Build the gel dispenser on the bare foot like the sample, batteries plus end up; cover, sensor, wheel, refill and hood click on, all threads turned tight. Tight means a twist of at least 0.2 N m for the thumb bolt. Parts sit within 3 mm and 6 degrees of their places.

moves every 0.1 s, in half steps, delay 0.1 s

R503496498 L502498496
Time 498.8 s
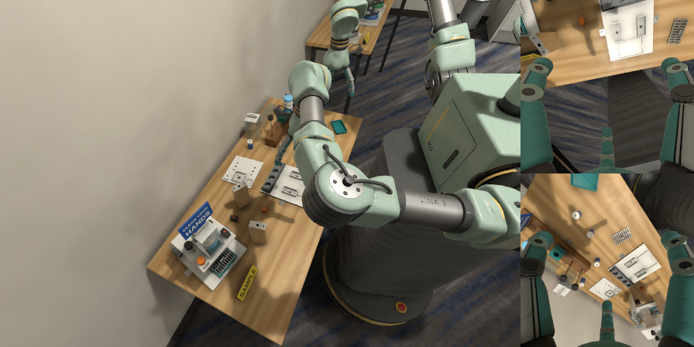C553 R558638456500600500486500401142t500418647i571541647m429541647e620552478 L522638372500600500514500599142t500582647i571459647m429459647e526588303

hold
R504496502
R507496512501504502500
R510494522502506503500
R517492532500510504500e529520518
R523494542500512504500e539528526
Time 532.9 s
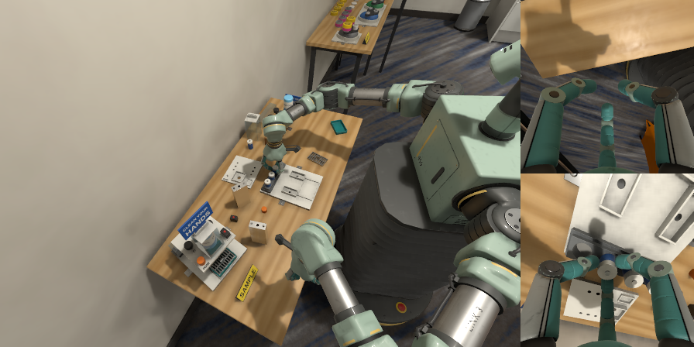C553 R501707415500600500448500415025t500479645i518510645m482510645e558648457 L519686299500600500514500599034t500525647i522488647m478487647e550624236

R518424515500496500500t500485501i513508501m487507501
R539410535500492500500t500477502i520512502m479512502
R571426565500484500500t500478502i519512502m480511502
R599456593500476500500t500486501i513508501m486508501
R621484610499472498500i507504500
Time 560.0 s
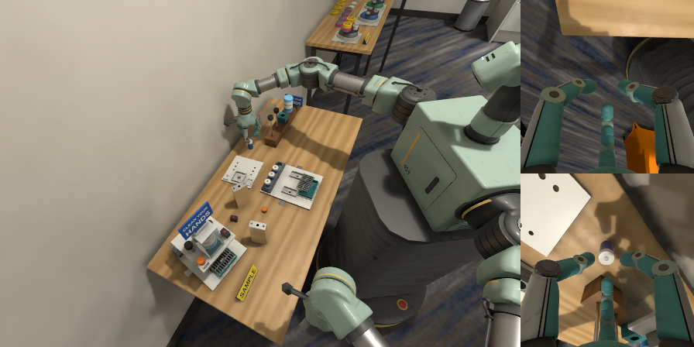C553 R472702460501600500514500599039t500473647i524514646m476514647e541627464 L525686273500600500491500600034t500525647i522488647m478487647e570624218

hold
hold
R501512498
R499526498499500502500
R499536496
R501536498t500505500i497498500m504498500
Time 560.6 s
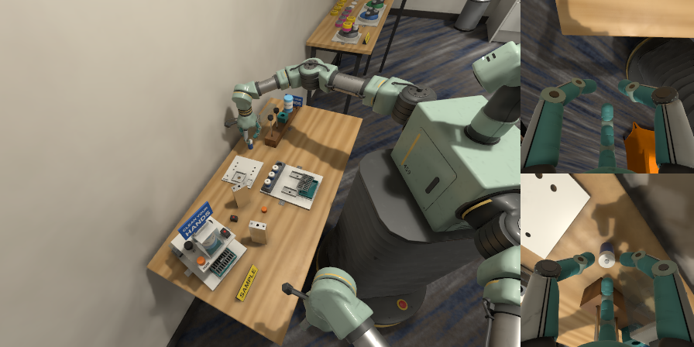C553 R471704460500600500514500599039t500473647i524514646m476514647e540629464 L525686273500600500491500600034t500525647i522488647m478487647e570624218

R501524498t500512500i490494500m510494500
R504512499m510494500
Rt500506500i494497500m505497500
Ri499500500
Rt500507496i493496496m509495495
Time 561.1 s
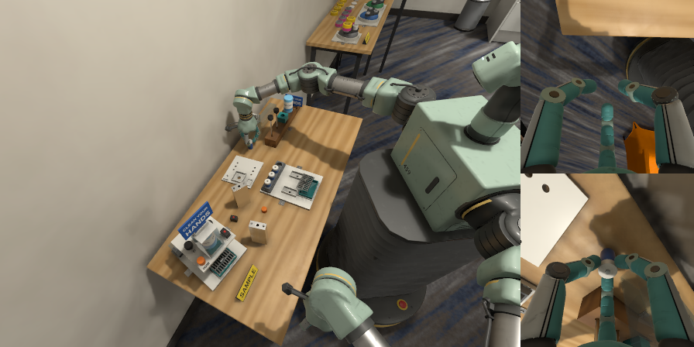C553 R471709460499600500514501599023t500482647i517510647m483510648e540632463 L525686273500600500491500600034t500525647i522488647m478487647e570624218

Rt500513494i486491492m516490491
Rt500516492i481489489m521488488
R502494499m520488488
R504478499500498500500
R505456496500496500500m519489489
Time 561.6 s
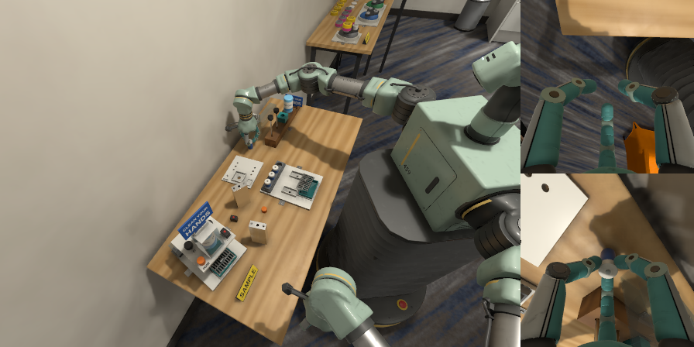C553 R471709460499600500514500599020t500483646i516509646m484509647e540632463 L525686273500600500491500600034t500525647i522488647m478487647e570624218

R516428485500488500500
R534412467500478500500
R561418439500466500500
R588434412500456500500
R606452394502452499500
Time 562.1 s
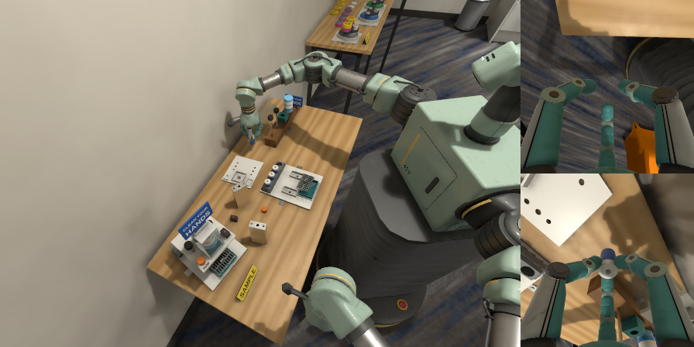C553 R477696453499600500501500600020t500483646i516509646m484509647e544625468 L525686273500600500491500600034t500525647i522488647m478487647e570624218

R613462386502450499500
R615466383500450500500
R612472386499450498500
R594504404499456498500
R572538428499462498500
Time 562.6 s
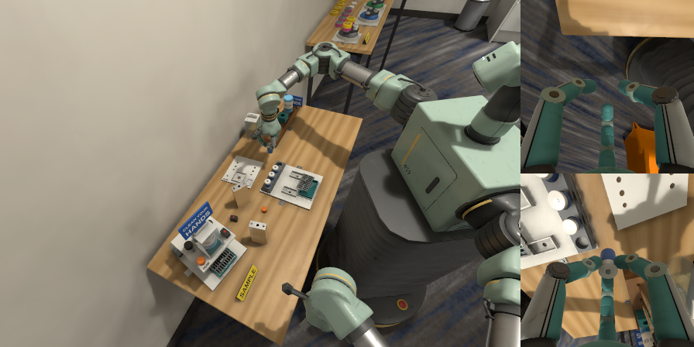C553 R499689431499600500466499594020t500483646i516509646m484509647e553620475 L525686273500600500491500600034t500525647i522488647m478487647e570624218

R543560457
R523558478498486499500
R510540493
hold
hold
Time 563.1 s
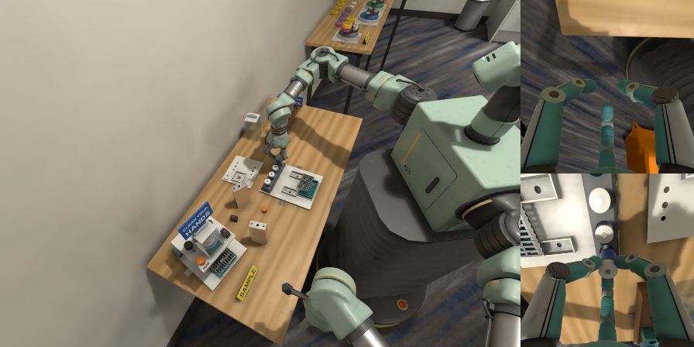C553 R506699423500600500453500588020t500483646i516509646m484509647e552624475 L525686273500600500491500600034t500525647i522488647m478487647e570624218

hold
hold
R501500498
R501504498
R501506498
R502506499
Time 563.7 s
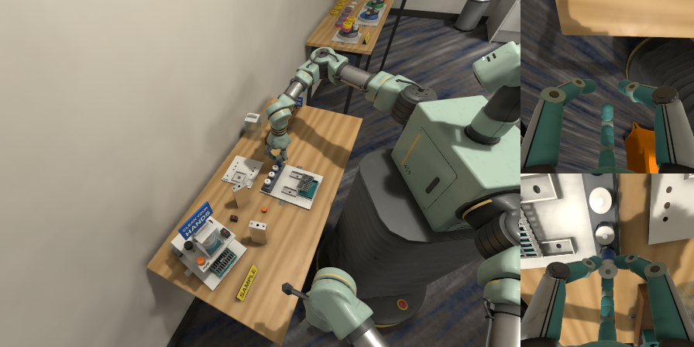C553 R506700423500600499453500588020t500483646i516509646m484509647e552625475 L525686273500600500491500600034t500525647i522488647m478487647e570624218

R502508499
R502508499
R502506499
hold
hold
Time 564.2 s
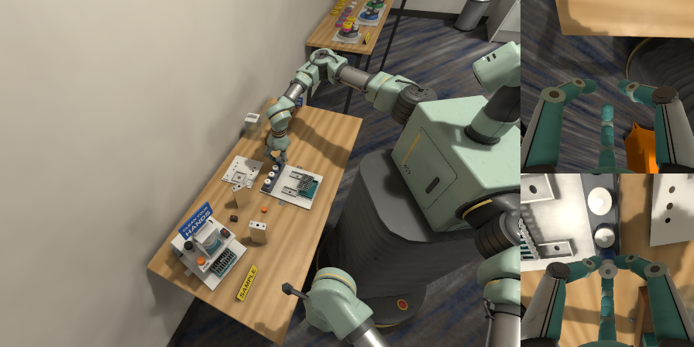C553 R506702423500600500453500588020t500483646i516509646m484509647e551626475 L525686273500600500491500600034t500525647i522488647m478487647e570624218

hold
R502506499t500517491i478488487m522486486
R504516499t500523487i472484481m528483480
R504522499i471484480m529483479
R502520501t500518491i478487486m523487486
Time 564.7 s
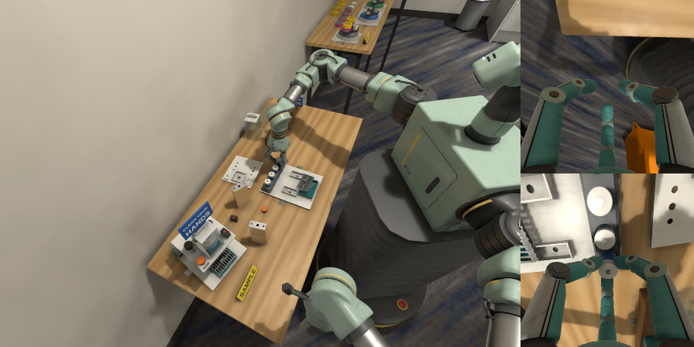C553 R506704423500600499453500588019t500484646i516509646m484509646e551626474 L525686273500600500491500600034t500525647i522488647m478487647e570624218

R502512501t500506497i492495496m508495496
Rt500499500i501500500m499500500
R502500499t500498500i502501500m498501500
Rt500497500i503502500m497502500
Rt500496500i503502500m497502500
Rt500494500i505503500m496503500
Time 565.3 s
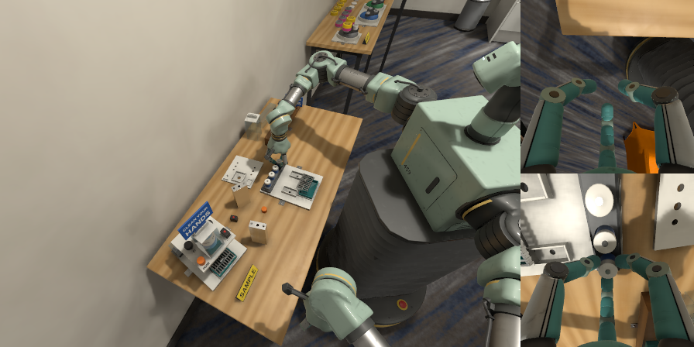C553 R506706423500600499453500588025t500481647i518511646m482510647e551628474 L525686273500600500491500600034t500525647i522488647m478487647e570624218

Ri503501500m497502500
hold
hold
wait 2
R502492499
R502474499
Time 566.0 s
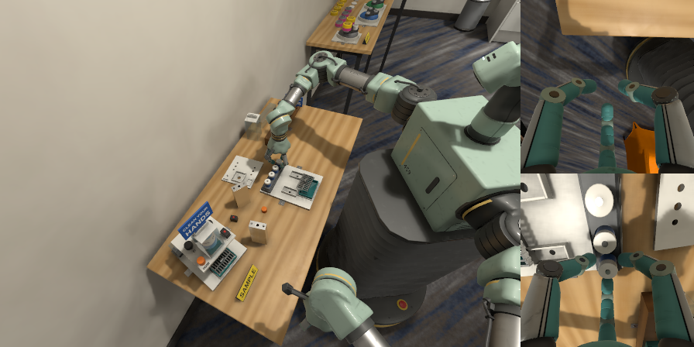C553 R506707423500600499453500588034t500475647i522512646m478513647e551628474 L525686273500600500491500600034t500525647i522488647m478487647e570624218

R502448499501504502500t500496500i503502500m496502500
R502408499502522501500t500487500i511507500m489506500
R502376499502546499500t500482500i516510500m484509500
R502358499503568497500i513508500
R504360499503584497500
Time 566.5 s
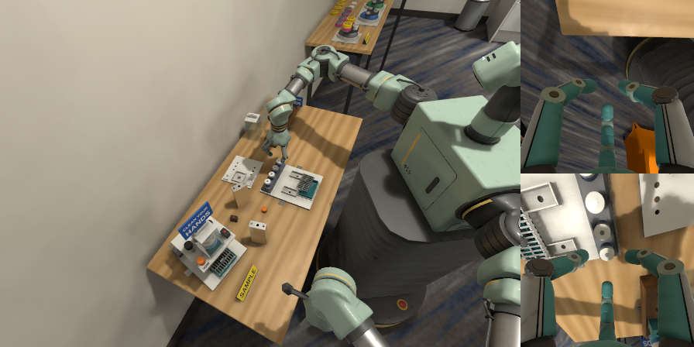C553 R506692423499600500467499594061t500461647i533519647m467519647e552623475 L525686273500600500491500600034t500525647i522488647m478487647e570624218

R504370499503594497500
R504382499503600497500
R502388501503602495500
R501392502503602495500
R501394504501604496500
